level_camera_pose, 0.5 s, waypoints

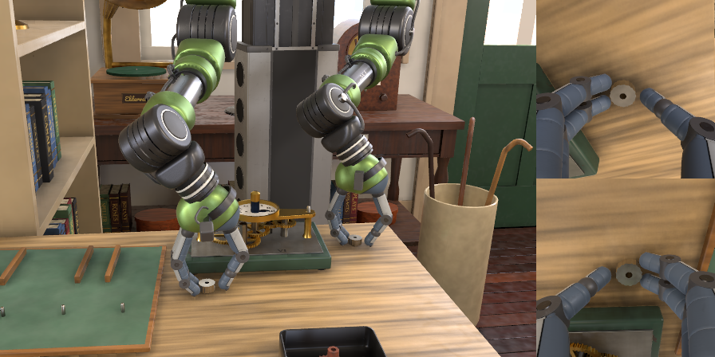R -81 423 763, 0 100 0, -99 0 -17, 28, tips 0 -23 146, 12 22 147, -12 22 147. L 168 422 936, 0 100 0, 96 0 -28, 28, tips 0 23 146, 12 -22 147, -12 -22 147. Base. Camera 441, 1 32 95, 100 -2 0
R480606441500600500401500483028t500500500i500500500m500500500 L542605484500600500596500472028t500500500i500500500m500500500 B500500500

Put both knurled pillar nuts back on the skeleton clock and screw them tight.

R480606441500600500401500483003t500507499i500493499m500492499 L542605484500600500596500472003t500492500i500508500m500507500
